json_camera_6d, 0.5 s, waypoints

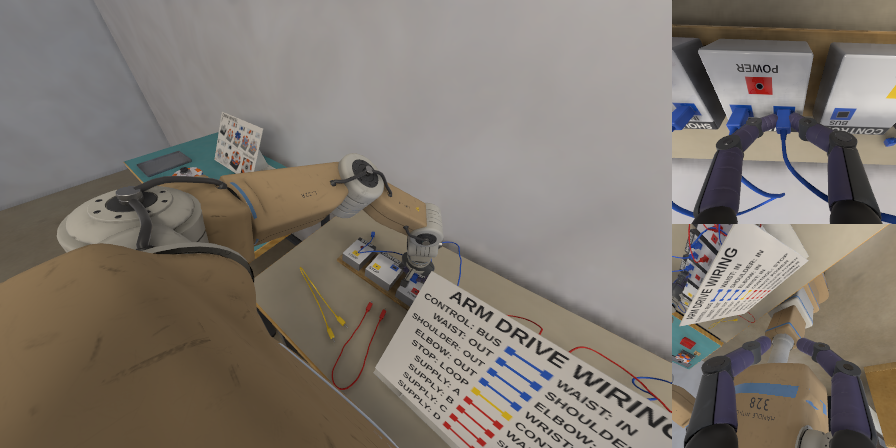R 422 261 84, -38 56 74, 8 81 -58, 28, tips 0 -23 146, 0 22 146. L 258 174 735, 21 54 81, -79 -39 47, 8, tips 0 12 145, 0 -13 145. Base. Head 50 44. Camera 1528, 0 -73 -69
{"right": {"position": [0.422, 0.261, 0.084], "rotation": [0.920, 0.164, 0.356, 0.079, 0.813, -0.577], "gripper": 0.028, "thumb": [0.000, -0.023, 0.146], "index": [0.000, 0.022, 0.146]}, "left": {"position": [0.258, 0.174, 0.735], "rotation": [-0.573, 0.743, -0.346, -0.792, -0.393, 0.467], "gripper": 0.008, "thumb": [0.000, 0.012, 0.145], "index": [0.000, -0.013, 0.145]}, "base": [0.000, 0.000, 0.000], "head": [0.874, 0.759]}

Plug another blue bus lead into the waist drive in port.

{"right": {"position": [0.422, 0.260, 0.085], "rotation": [0.920, 0.164, 0.356, 0.079, 0.812, -0.579], "gripper": 0.028, "thumb": [0.000, -0.023, 0.146], "index": [0.000, 0.022, 0.146]}, "left": {"position": [0.255, 0.182, 0.742], "rotation": [-0.573, 0.741, -0.351, -0.792, -0.388, 0.472], "gripper": 0.000, "thumb": [0.000, -0.019, 0.125], "index": [0.000, 0.032, 0.112]}, "base": [0.000, 0.000, 0.000], "head": [0.871, 0.760]}
